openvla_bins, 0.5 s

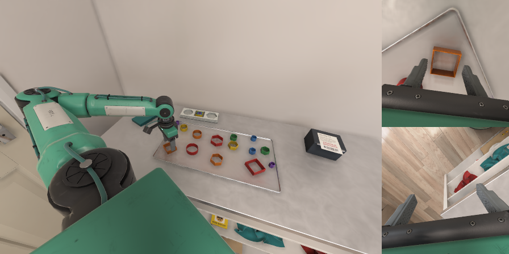R 578 322 65, 0 76 65, -67 -49 56, 110. L -104 81 685, 0 76 65, -55 -54 63, 64. Base. Head 48 41. Camera 552, 0 -76 -65

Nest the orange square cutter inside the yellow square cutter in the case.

128 128 128 128 128 128 255 128 134 133 128 128 128 149 128 128 128 128 128
